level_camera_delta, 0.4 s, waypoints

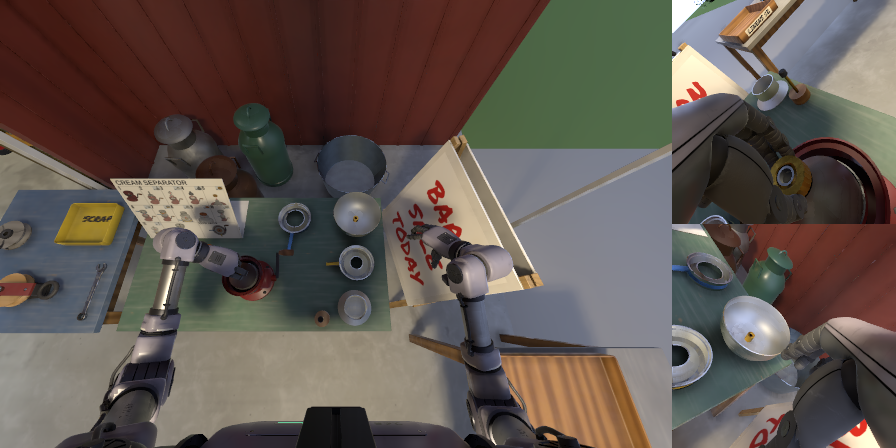R 280 702 184, 0 100 0, -50 0 87, 96, tips 15 -12 123, 26 105 124, 5 106 125, -16 106 122, -40 102 103. L -348 775 125, -1 100 0, -94 0 34, 32, tips 15 -23 124, 23 -71 125, 5 -70 125, -12 -43 56, -28 -40 51. Base. Head 0 69. Camera 987, 0 93 36, 100 0 0

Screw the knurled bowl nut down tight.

R500500500t500500500i500500500m500500500r500500500 L501499499500498500513t500508500i501493500m500492500r500501502l500501502 E499500
